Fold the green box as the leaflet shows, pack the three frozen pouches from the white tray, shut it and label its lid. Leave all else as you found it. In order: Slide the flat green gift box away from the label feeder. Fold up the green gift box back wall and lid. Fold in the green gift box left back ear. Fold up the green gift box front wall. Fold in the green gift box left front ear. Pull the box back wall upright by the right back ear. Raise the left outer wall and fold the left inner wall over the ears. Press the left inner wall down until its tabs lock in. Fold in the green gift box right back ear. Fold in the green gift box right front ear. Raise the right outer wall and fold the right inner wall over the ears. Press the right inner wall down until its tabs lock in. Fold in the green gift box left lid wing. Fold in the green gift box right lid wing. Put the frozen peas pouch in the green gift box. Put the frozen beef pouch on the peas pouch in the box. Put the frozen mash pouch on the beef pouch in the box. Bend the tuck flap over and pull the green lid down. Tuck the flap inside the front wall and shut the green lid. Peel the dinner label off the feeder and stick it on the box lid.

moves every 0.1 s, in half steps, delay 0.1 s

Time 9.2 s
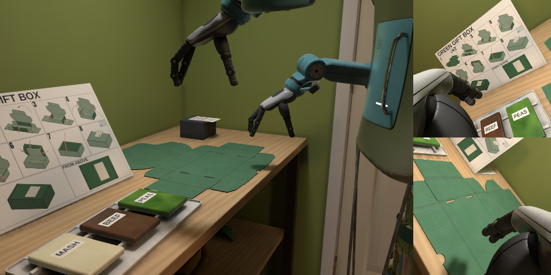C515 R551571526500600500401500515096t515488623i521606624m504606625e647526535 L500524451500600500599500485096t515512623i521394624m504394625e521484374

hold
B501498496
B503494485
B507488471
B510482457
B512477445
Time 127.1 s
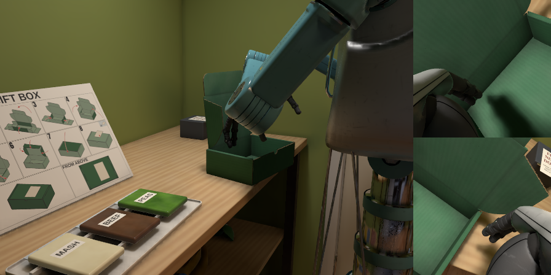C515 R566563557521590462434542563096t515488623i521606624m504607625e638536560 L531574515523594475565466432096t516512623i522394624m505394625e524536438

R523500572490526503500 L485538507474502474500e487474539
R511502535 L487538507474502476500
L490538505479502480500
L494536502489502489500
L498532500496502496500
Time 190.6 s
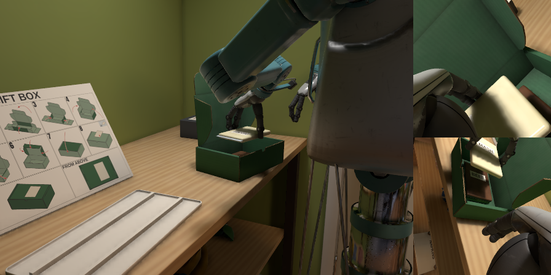C515 R592564565517598503403517485096t515488623i522607624m504607625e665472559 L531571532500600499573499432090t515504624i521399625m504399626e515519450

L494504524502494500500
hold
hold
hold
hold
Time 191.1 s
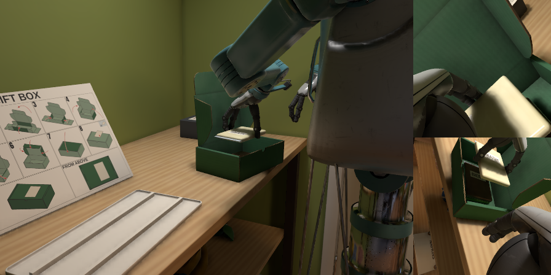C515 R592564565517598503403517485096t515488623i522607624m504607625e665473559 L531572535500600500575500434090t515504624i521399625m504399626e517519452

hold
hold
Li498515502
hold
hold
hold
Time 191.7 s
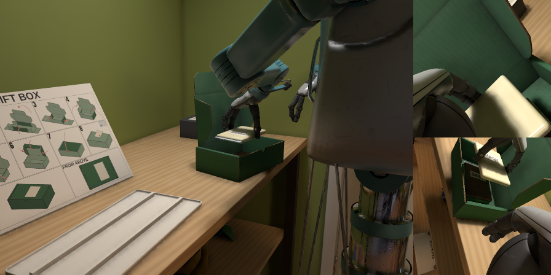C515 R592564565517598503403517485096t515488623i522607624m504607625e665472559 L531572535500600500575500434090t515504624i520399625m504399626e517519452

hold
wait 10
Lt499477501i501514503m501507500
hold
hold
hold
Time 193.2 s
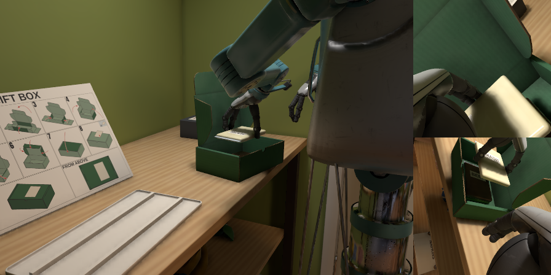C515 R592564565517598503403517485096t515488623i522607624m504607625e665472559 L530572535500600500575500434090t514504624i521398625m505399625e517519452

hold
hold
L496528504t502478501i499516502
L494556506
L496566504
L500556500
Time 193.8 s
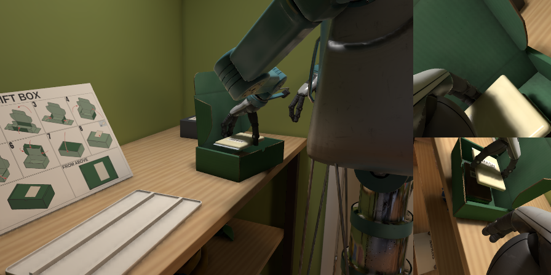C515 R592564565517598503403517485096t515488623i522607624m504607625e665473559 L530581536500600500575500434090t515504624i521399625m505399625e521521452

L500540498
L500526500
L500518500
L500516500
hold
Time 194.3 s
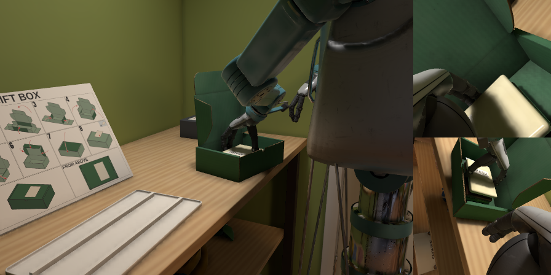C515 R592564565517598503403517485096t515488623i522607624m504607625e665472559 L529589536500600500575500434090t515504624i521399625m505399625e524524451

L500502500
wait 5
Lt501485502i499509502m499505500
Lt500497500i500502500m500501500
L500498500t500501500i500499500m500499500
Lt500501500i500499500m501498500
L500496500t500501500i500498500m500498500
L500496500t500501500m500497500
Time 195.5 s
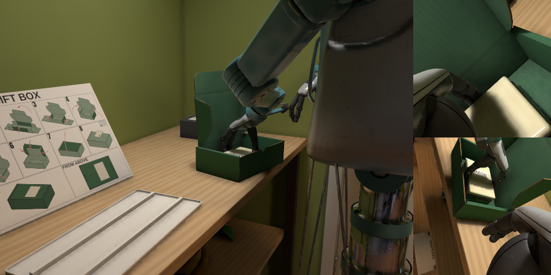C515 R592564565517598503403517485096t515488623i522607624m504607625e665473559 L530589536500600500575500434095t515507624i521397625m505397625e524524451

Lt501505499i500496499m500497500
Lt500506499i500498499
Lt500504499i500499500m499499500
Lt500501500
hold
hold
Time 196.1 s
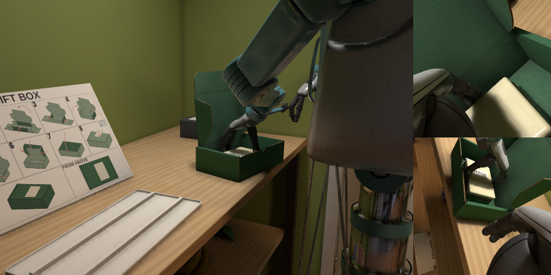C515 R592564565517598503403517485096t515488623i522607624m504607625e665473559 L529589536500600500575500434096t515513623i521394624m504394625e524524451

hold
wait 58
L500454500e476484502
L500410498500502500500e458472503
L504400494500510502500e454470498
L511412489500520504500
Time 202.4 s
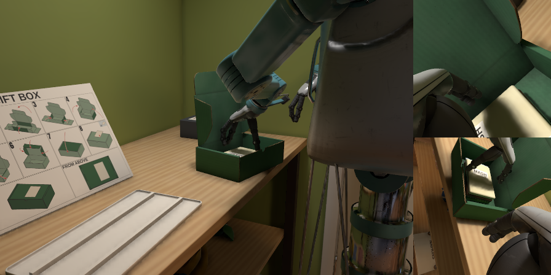C515 R592564565517599503403517485096t515488623i522607624m504607625e665472559 L530579536500600501574500433096t515512623i521394624m504394625e519521452

L519426483502530504500
L524436480502536504500
L522442478504538506500
L522442480504538506500
L519442483502538506500e463470489
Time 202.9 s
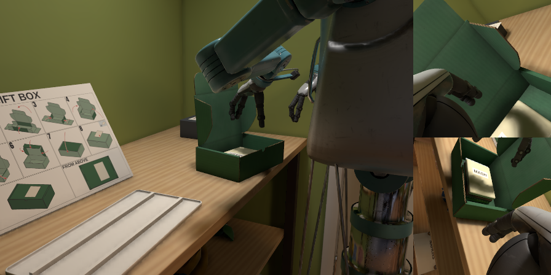C515 R592564565517599503403517485096t515488623i522607624m504607625e664472559 L534560531496600503554505416096t515512623i521394624m504394625e508516448

L517444487502538506500e465464491
L511444491500538506500
L504444496500538506500
L498444502500538506500
L496444506500538506500
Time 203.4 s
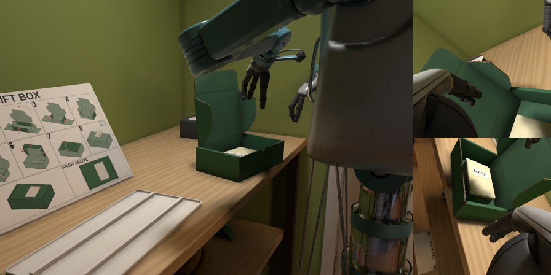C515 R592564565517598503403517485096t515488623i522607624m504607625e665473559 L538545528491599507521509403096t515512623i521394624m504394625e500507445

L491444507499538508500
L491444507499538508500
L491444509499538508500
L489444509499538508500
L489446509499538508500
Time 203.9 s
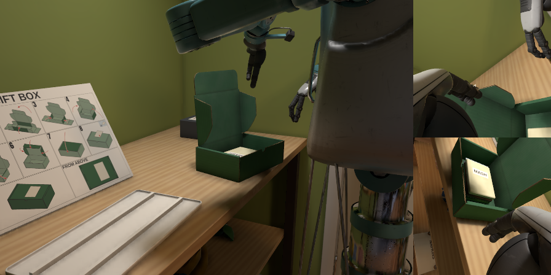C515 R592564565517598503403517485096t515488623i522607624m504607625e665473559 L535529531487599510482508402096t515512623i521394624m504394625e493494445

L487450511499538508500
L474456522499538508500
L461466535499536510500
L442480554499534510500
R496500502 L429494565501530512500
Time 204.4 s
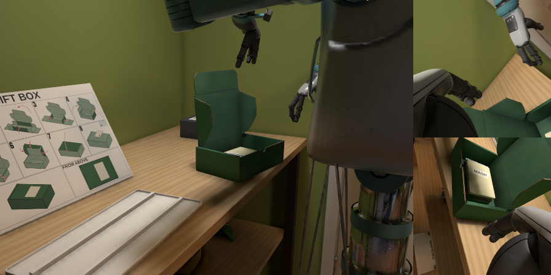C515 R592564565517598503403517485096t515488623i522607624m504607625e665473559 L530518535484598514453505412096t515512623i521394624m504394625e492486446

R483500509500494504500e526582480 L435502557501524510500
R473500518500488506500e529634468 L452504545501518508500e524480528
R464500521501484508500e506632472 L461502537501514508500e524474526
R460500521501484508500e481594485 L459502535501512508500e526472530
R452500522501482510500 L459516535500514506500e538480531
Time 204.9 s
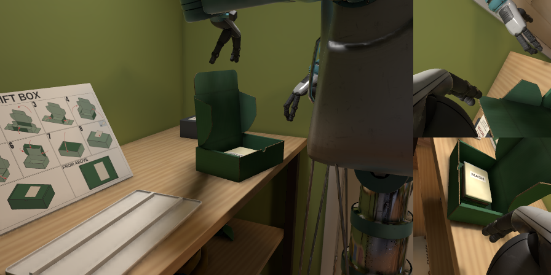C515 R587564569513599504403514478096t515488623i522606624m504607625e668494554 L515517549480596518435500424096t515512623i521394624m504394625e499481454

R446500528501478512500 L461532533500514504500e549488542
R439500533503474512500 L470542528498512502500e559498541
R431500537503472514500 L494554504496506500500e523518518
R421502538503470516500 L522558480492502495500e483534483
R413504531503470514500 L543536457493500491500e449526460
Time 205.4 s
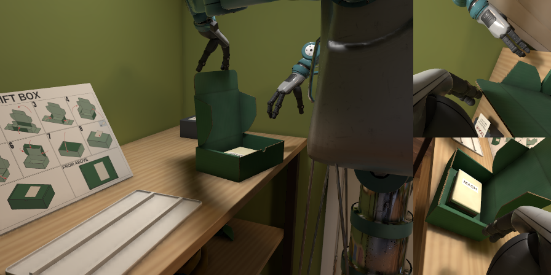C515 R571565576501600506409504458096t515488623i522606624m504607625e654511554 L508526556480596518427498431096t515512623i521394624m504394625e509480463

R408508523505472512500 L558512444493500489500
R403512515509476511500 L567504437493500491500
R399518506510480507500 L569510435494500494500
R398520500510482505500 L567518437498502498500
R400520494512484507500 L565528439502502502500
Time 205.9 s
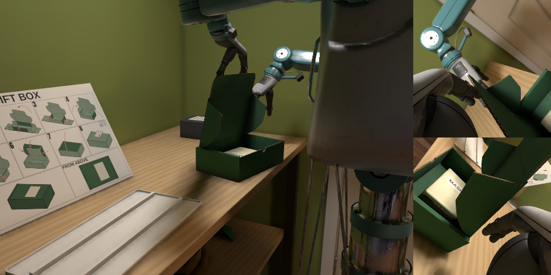C515 R546567582489599509422497437096t515488623i522607624m504607625e627519556 L523531542486598513428499431096t515512623i521394624m504394625e496484451

R407520481515486511500 L565538443
R418520466519490515500 L562546445
R432518447521496520500 L558554448500500500500i501501500
R445518436524500524500 L554560452i502501500
R455518430524500526500 L550564456
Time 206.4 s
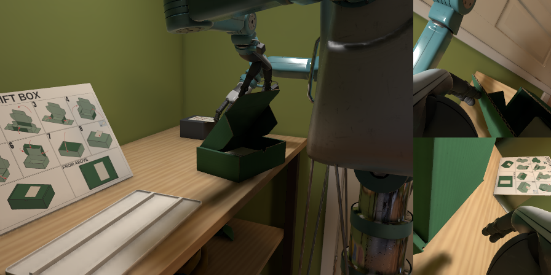C515 R522572575477595521430499429096t515488623i522607624m504607625e610523551 L539542527485598514428499431096t515512623i520394624m504394625e491489444

R467518435524500528500 L543570461498502498500
R492522449524500528500 L537578467496502498500
R515526463522500528500 L530584472494502496500
R528528470522500526500 L526586478494502494500
R528524474520500524500 L517580483494500494500
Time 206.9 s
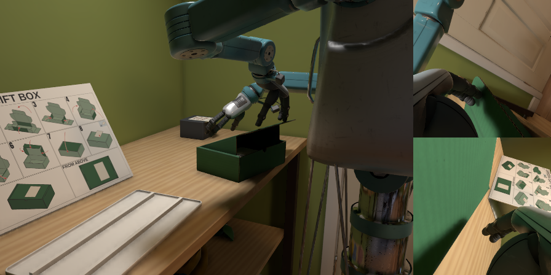C515 R517578560454578542430497429096t515488623i522607624m504607625e625535541 L550564517487599512427499431096t515512623i521395624m504394625e494504441

R517514485513500513500 L509550491496500496500
R506506494
Li501501500
Li500503501
Li500505501
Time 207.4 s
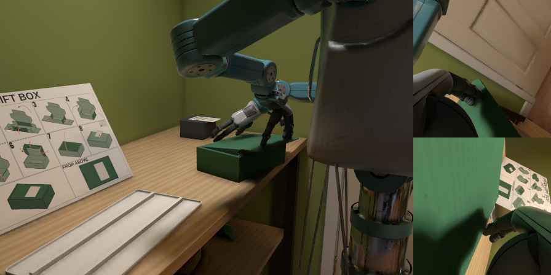C515 R520580558448571547430497428096t515488623i522607624m504607625e629537539 L552572515490599510427500432096t515512623i522395624m504394625e496508440

hold
Li500505501
Li500505501
Li499506502
Li499506502
Li499506501
Li500505501
hold
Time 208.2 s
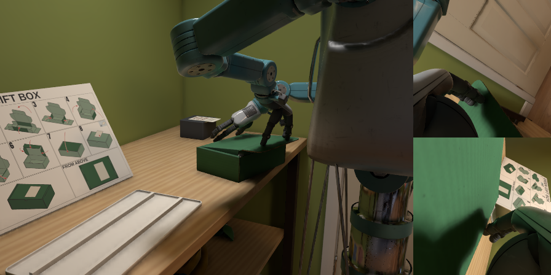C515 R520580558448571547430497428096t515488623i522607624m504607625e629537539 L552572515490599510427499432096t515512623i521405626m504394625e496508440

hold
Li500501500
hold
Li500499500
L500502500
L502514498498500498500
L504534496494500496500
L506548494492500493500i500499500
L506552494492500493500
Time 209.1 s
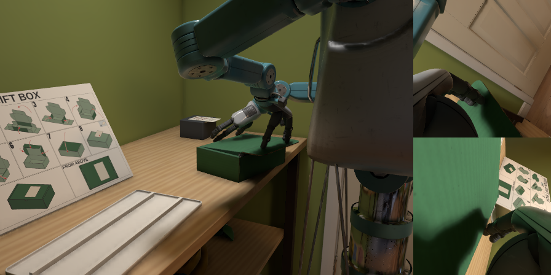C515 R520580558448571547430497428096t515488623i522607624m504607625e629537539 L553575515492599508427499432096t515512623i520405627m504394625e497509440

L502552496494500494500
L502558496i501493499
R500500502 L500562496494500500500i501491498m501500501e519520508
L498554500i500492498m500501502
L487536507i500496499m499502502
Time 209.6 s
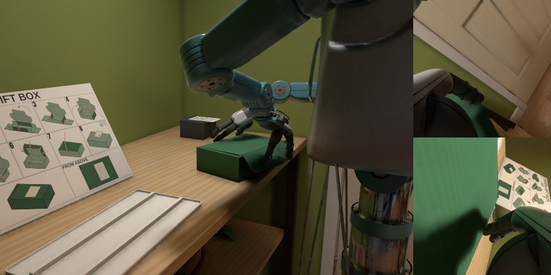C515 R520580557448571547430497428096t515488623i522607624m504607625e629537539 L555588514498600505427502432096t515512623i521399626m505392624e501515440

L477516516i500498499
Ri500499500 L472490524m498503501
L470470526m498503500
R502504496500498500500i501500500 L472458524t497500500m497503500
Rt502499500 L476452520m497503500
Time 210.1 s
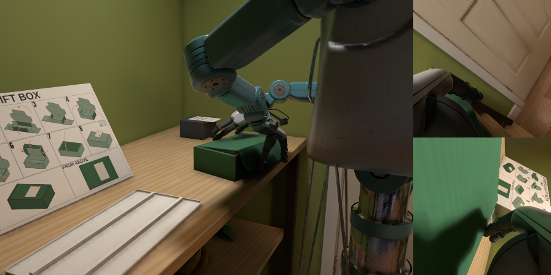C515 R519580558448571548430497429096t514488623i520605624m504607625e629537539 L550590517497600503427500432096t517512623i521398625m506392626e502515442

L481448517m497503500
Rt503500500i502500500m500499501 L483448513t497499500m497504500
L479456516
R502504498 L472466524
Rt503500500i503501500 L474478524
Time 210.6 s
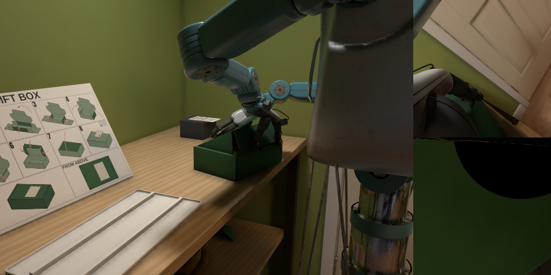C515 R519580558447570548431496428096t514488623i520605624m504606626e629537539 L545577521497600503427500432096t514512623i521398625m504394625e499508444

Lt499500500
hold
Rt503499500i502500500 L496496504
hold
Rt503500500 Lt499500500
Rt503501499 Lt500499500m499502501
hold
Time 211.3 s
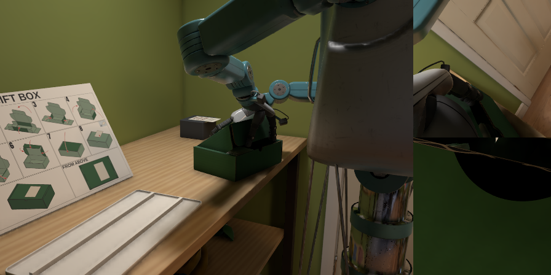C515 R519580558447570547431496428096t515488623i521606624m504606626e629537539 L543575524497600503427500432096t515512623i521398625m504394625e499508444

Rt505502500 L496498502
Rt503504502i503499500 Lt500501500
Rt502504502
Rt503504501i502498500 Lm499501500
Rt506502500i502497501
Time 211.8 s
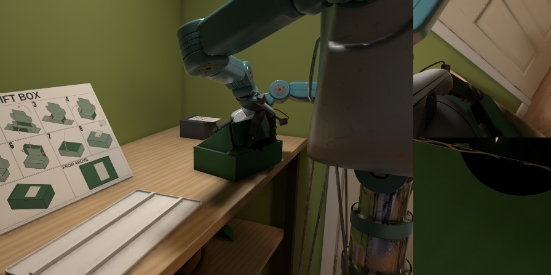C515 R519580558447570547431496428096t516490623i521605624m504606626e629537539 L543575524497600503427500432096t515512623i521398625m504394626e499508444

Rt505501500i502495502
Ri502493503
Ri501493502
Rt504502500
Rt503502500i501496500
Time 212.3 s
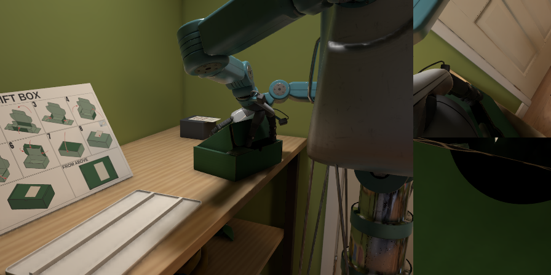C515 R519579558447570547431496428096t516491623i521600626m504606626e629536539 L543575524497600503427500432096t515512623i521398625m504394625e499508444

hold
Ri501497501
Ri501496501
Ri501495502
Lm499501500
hold
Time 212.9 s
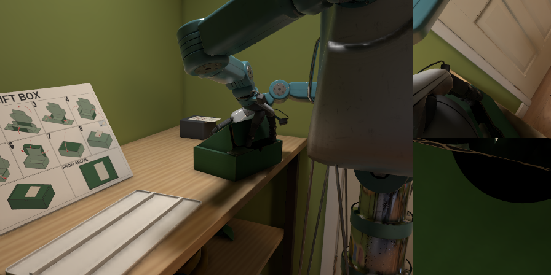C515 R519579558447570547431496428094t516493623i521598626m504606626e629536539 L543575524497600503427500432096t515512623i521398625m504394625e499508444

Ri502498500
Ri502499500
Ri502501499
Ri501500500
Ri501501500
R507502492
R517488485496500496500
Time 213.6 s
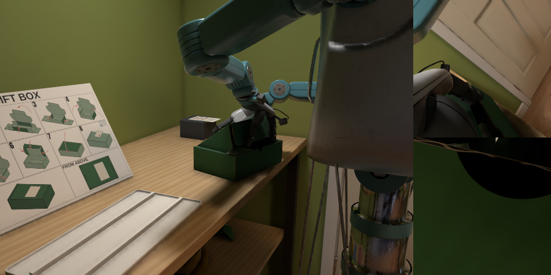C515 R519579558447570547431496428094t516493623i521598626m504606626e629536539 L543575524497600503427500432096t515512623i521398625m504394625e499508444

R528474476494500494500
R532468470491500489500
R528468472487500485500
R524470478481500481500
R522474480476500476500 L498500502504498502500
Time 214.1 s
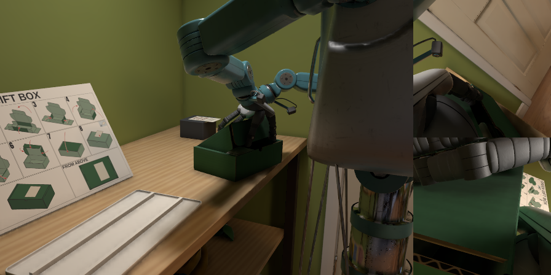C515 R527572552456580540430497428094t517493623i521598626m504606626e633534542 L543575524497600503427500432096t515512623i521398625m504394625e499507444

R522474480474500472500 L500500500511498511500m498501500e490486497
R519478481476500472500i501501499 L502500496517500517500
R517486483480500478500 L504500494513500515500
R515498485485500485500i501500500 L504500496
R513510487i501498501 L504500496504498502500
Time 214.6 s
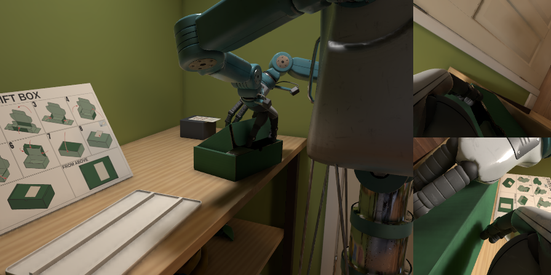C515 R532567547473593524429498429094t516493623i520599625m504606626e629531546 L543575523487598512427498432096t515512623i521398625m504394625e497505443

R513520487i501497502 L504500496504498502500
R511524489 L502500496
R509520493i501499500 L502500498502500502500
R504514496i501501499 Lm498500500
Ri502502499 L500500500
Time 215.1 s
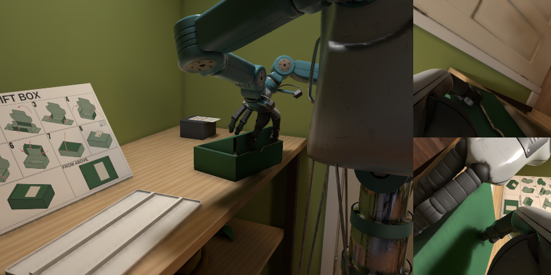C515 R534571545474594523429498429094t517493623i520597627m504606626e631532545 L544575522485598514427498432096t515512623i521398625m504394625e497506443

Ri502502499
hold
Lm498499500
Ri502500500
hold
Ri501498501
hold
Ri501497501
Ri501497501 Lm497499499
hold
Ri501497501
hold
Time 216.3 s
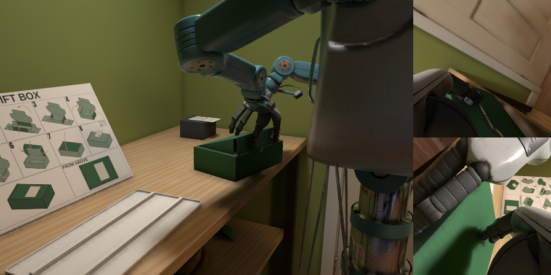C515 R534571544474594523430498429094t517493623i521598626m504606626e632532545 L544576522485598514427498432096t515512623i521398625m504393625e497506443

hold
hold
Ri502498500 Lm497500500
Ri502499500
hold
hold
Lm497500501
hold
hold
Ri501498500
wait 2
Ri501497501 Lm497499499
R502504500
R504508498496500496500i501496501
R506512496493500491500i501496501
R509514493491498489500 L500498502
R513514489491498489500 L502498498
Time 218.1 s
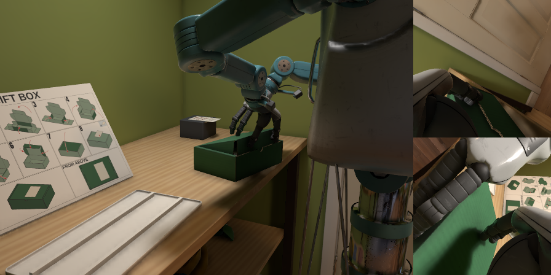C515 R535572544477595520429498429094t517493623i521597626m504606626e631532545 L545576522485598514427498432096t515512623i521398625m504393625e497506443

R517512485491500489500 L502498494
R521510482491500489500 L503496488498496498500
R524508478493500489500 L506492478494494494500m498501500
R524506478493500489500t498498501i502499500 L506490468493492489500
R519508481493500489500t497497501i501500500 L497488462493490487500m502501500
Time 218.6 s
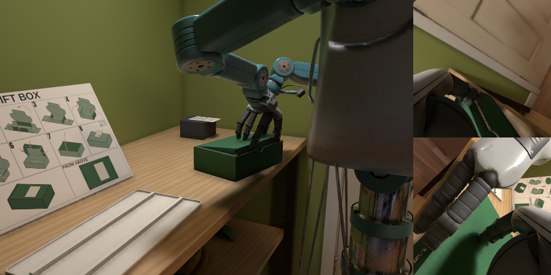C515 R540574539486598512429498429093t519493623i521595627m504606626e632532545 L546575519486598512428499431096t515512623i521398625m501393625e495506441

R517512485495498492500t497497500 L487484459493486489500
R513514489496498494500t498498500 L475482456495482492500m502500500
R513512489496500496500i500501500 L465482455496480494500
R509512491496500496500t499499500 L459482457498478496500e470492446
R506512494t500499500 L459482459498476496500
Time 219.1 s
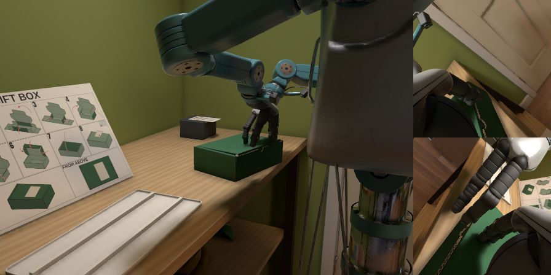C515 R545577535492599507430499429096t515488623i522596627m504606626e633532544 L541571508494600506438501421096t515512623i521398625m504394625e489506429

R502510496i500499500 L459482459498476496500
R502504498 L461482457498478496500
R504484506i500499500 L472488472498486498500
R509462515 L487496489
R520454530i500507499 L498500500
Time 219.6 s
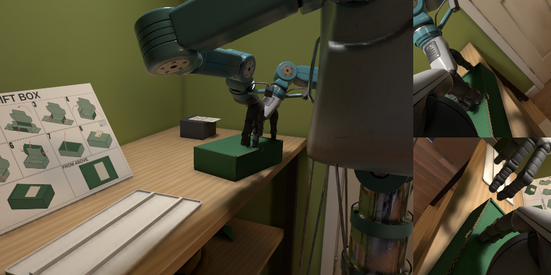C515 R546576535493600506430500429096t515488623i521596627m504606626e635531545 L532566497496600504455502411096t515512623i521398625m504394625e483505415

R533460543i500509498
R542470551i500508498
R546476558
R548480560
R546480558
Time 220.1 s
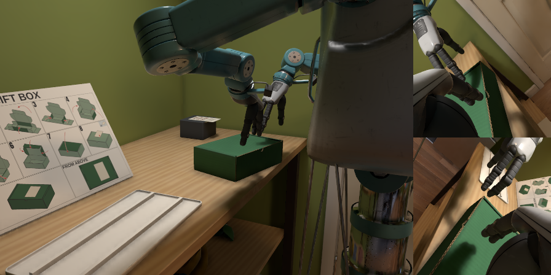C515 R554568546493600506430500429096t515488623i521605625m504606626e642524550 L532566497496600504455502411096t515512623i521398625m504394625e483505415

R531486538
R513494515
hold
hold
B502498499
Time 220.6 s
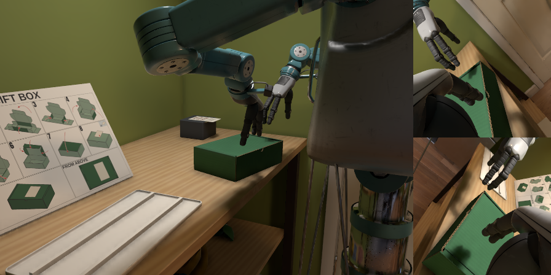C515 R561565554493600506430500429096t515488623i521606624m504606626e647520552 L532566497496600504455502411096t515512623i521398625m504394625e483505415

B510490495
R500502502 B520480490
B527474487
B526475488
B517483492
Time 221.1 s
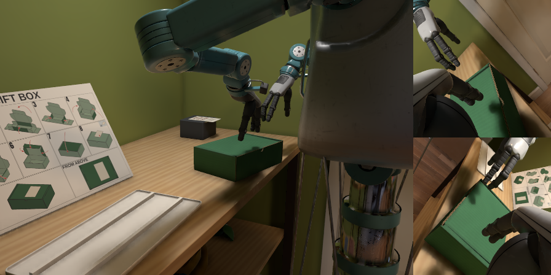C515 R563565568494600506428500431096t515488623i521606624m504606626e648520561 L532566512496600504452501412096t515512623i521398625m504394625e481505428

hold
hold
hold
hold
hold
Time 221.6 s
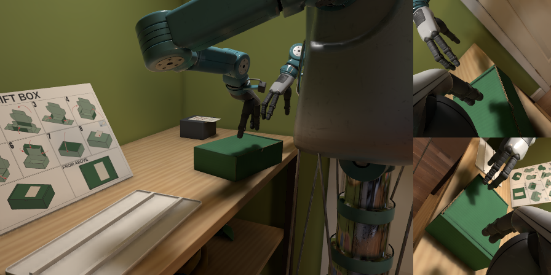C515 R564565572494600506427500432096t515488623i521606624m504606626e649520566 L532566516496600504451502413096t515512623i521398625m504394625e480505436

hold
hold
hold
Ri499500500m500490500
Ri497500500m500463491
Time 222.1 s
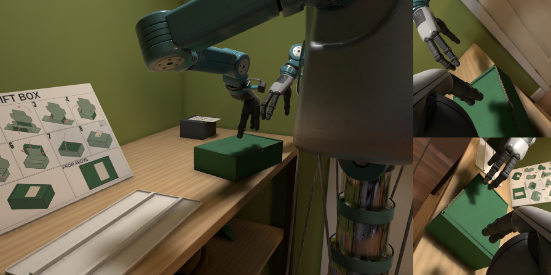C515 R564565572494600506427500432096t515488623i521606624m504606626e649520566 L532566516496600504451502413096t515512623i521398625m504394625e480505436

Ri495500499m501445468
Ri495500499m502453453
Rm502477460
Ri499503499
hold
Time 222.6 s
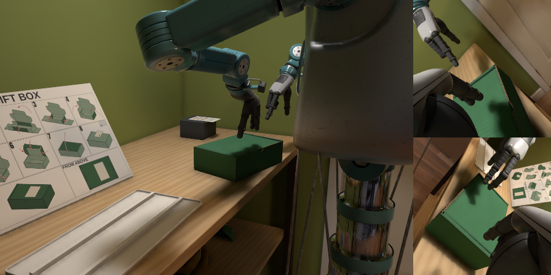C515 R564565572494600506427500432070t515488623i515602625m506544578e649520566 L532566516496600504451502413096t515512623i521398625m504394625e480505436

hold
hold
hold
R487494509512492497500t500509501i500496501
R475486518527482494500t500515502i500490502
R468484522533478492500t500515501i500489501
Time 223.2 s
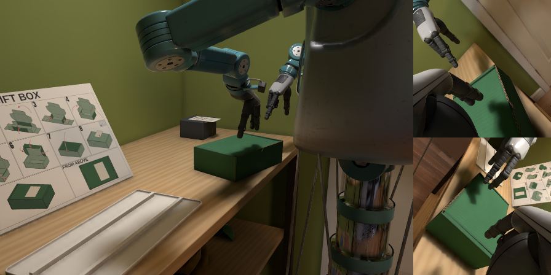C515 R563564573494599509428502430069t515490624i515604624m506544574e648520567 L532566516496600504451502413096t515512623i521398625m504394625e480505436

R470484522531478490500t500512500i500487500
R472484522531478490500t500510500i500489500
R470484522533478492500t500512500i500488500
R470484524533478492500t500513500i500488500
R470486522531478492500t500511500i500488500
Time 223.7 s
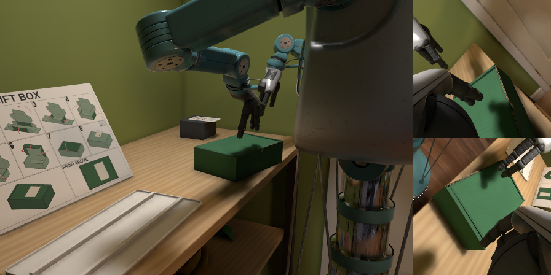C515 R555560580497593537445529422039t516511625i516585625m506544574e636518571 L532566516496600504451502413096t515512623i521398625m504394625e480505436

R472492522531478490500t500509500i500488500
R472498522531478490500t500508500i500489500
R470502524533478492500t500501499i500496499
R472506524533478492500t501512497i501488497m500500498
R472508522531478492500t500503500i500498500m500499500
